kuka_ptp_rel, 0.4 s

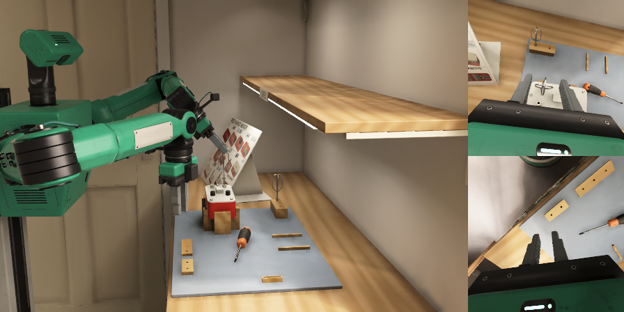R joints 112 62 -102 123 -77 91 -95, 467 -279 185, 0 1 -100, 42 91 1, 21. L joints 114 45 -100 126 -112 82 -92, 567 166 245, 64 3 -77, 8 -100 2, 50. Torso joints 609. Base. Camera 595 -1499 577, 0 98 -21, 100 -1 -1

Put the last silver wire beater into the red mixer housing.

R: PTP_REL {A1 0.00, A2 -0.04, A3 0.01, A4 -0.06, A5 0.03, A6 0.02, A7 -0.02}
L: PTP_REL {A1 0.33, A2 1.67, A3 -0.37, A4 -7.16, A5 3.24, A6 -4.36, A7 -11.21}
